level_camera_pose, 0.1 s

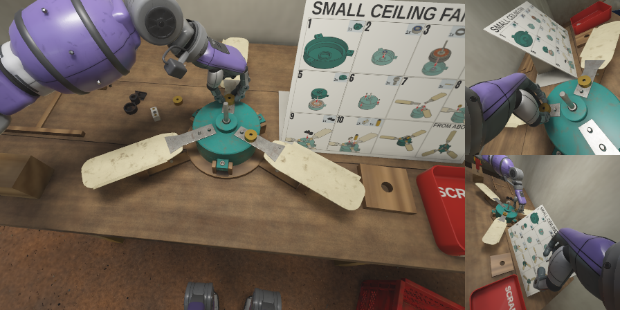R 440 146 163, 1 100 0, -60 0 80, 16, tips 17 25 106, 17 69 108, 6 44 74, -10 40 66. L -10 376 354, -1 100 0, -93 -1 -37, 17, tips 15 -32 124, 24 -65 125, 5 -64 125, -10 -40 62. Base. Head 6 61. Camera 470, 0 88 48, 100 0 0
R610537291501600500440500580016t500500500i500500500m500500500r500500500 L498594338499600500407499463017t500500500i500500500m500500500r500500500 B500500500 E500500

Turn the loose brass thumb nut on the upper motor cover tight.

L498594339499600500400499509003t501482494i498511497m500508497r500500497
